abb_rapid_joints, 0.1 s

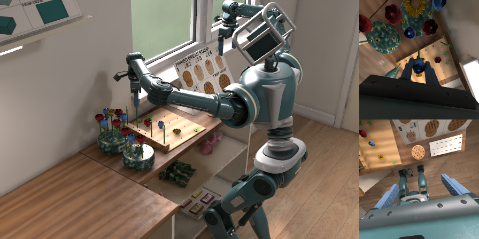R joints 134 42 -90 108 -49 107 -109, 331 -160 390, 0 0 -100, 0 -100 0, 110. L joints 112 45 -106 80 -75 92 -104, 530 288 225, 1 0 -100, 68 -73 1, 28. Torso joints 357. Base. Camera -733 1637 1229, 52 -69 -51, -80 -61 1
T_ROB_R: MoveAbsJ [133.6,42.5,-90.3,107.5,-49.2,106.7,-108.8], vmax, fine, tool0;
T_ROB_R: g_MoveTo 110.0;
T_ROB_L: MoveAbsJ [112.2,45.5,-106.3,80.5,-75.0,91.7,-103.7], vmax, fine, tool0;
T_ROB_L: g_MoveTo 28.3;
Set_torso [357.3];
Set_base [0.0,0.0,0.0];

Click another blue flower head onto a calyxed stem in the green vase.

T_ROB_R: MoveAbsJ [133.6,42.6,-90.4,107.8,-49.3,106.5,-108.7], vmax, fine, tool0;
T_ROB_L: MoveAbsJ [114.8,55.0,-106.4,91.4,-75.7,93.3,-100.4], vmax, fine, tool0;
T_ROB_L: g_MoveTo 0.0;
Set_torso [359.1];
Set_base [-0.1,0.1,0.0];
